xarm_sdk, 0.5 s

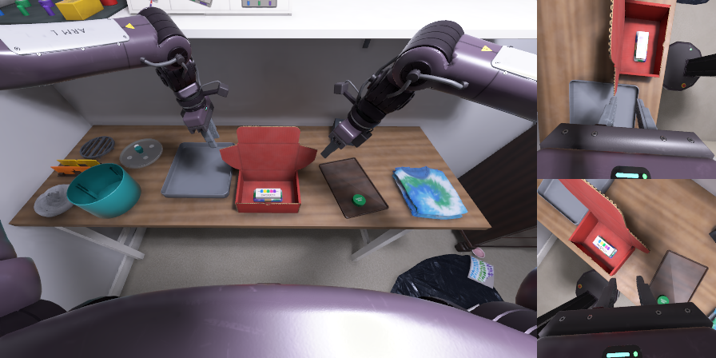R 510 -180 285, 16 28 -95, 69 -71 -10, 35. L 568 172 273, -1 -17 -98, -100 0 1, 33. Base. Head 0 54. Camera 128 -1 677, 58 0 -82, 0 -100 0
right.set_servo_cartesian([510.2, -180.0, 285.5, -174.3, -17.7, 42.4])
right.set_gripper_position(270)
left.set_servo_cartesian([568.4, 172.4, 273.3, 179.6, -10.0, -89.9])
left.set_gripper_position(255)
base.move(0.0, 0.0, 0.0)
head.move(0.1, 54.4)

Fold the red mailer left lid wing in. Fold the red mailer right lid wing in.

right.set_servo_cartesian([593.5, -161.0, 254.0, -180.4, -10.4, 86.1])
right.set_gripper_position(247)
left.set_servo_cartesian([599.9, 154.1, 251.2, 179.7, -10.2, -89.8])
head.move(0.0, 54.4)
